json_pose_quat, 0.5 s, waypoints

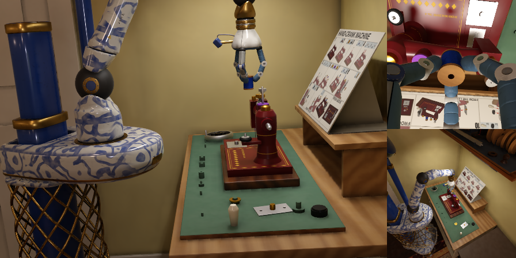R 443 272 294, 0 0 -100, 4 100 0, 27, tips 0 -22 146, 18 11 146, -18 10 146. Base. Camera 888 -1104 482, -41 88 -23, 91 41 -7
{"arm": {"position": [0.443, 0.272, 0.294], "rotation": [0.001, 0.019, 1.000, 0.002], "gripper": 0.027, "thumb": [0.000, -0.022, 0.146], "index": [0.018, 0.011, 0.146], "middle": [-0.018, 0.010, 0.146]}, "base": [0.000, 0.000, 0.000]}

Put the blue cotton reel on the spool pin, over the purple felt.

{"arm": {"position": [0.498, 0.238, 0.319], "rotation": [0.001, 0.060, 0.998, 0.002], "gripper": 0.012, "thumb": [0.000, -0.013, 0.142], "index": [0.008, 0.005, 0.141], "middle": [-0.006, 0.002, 0.141]}}
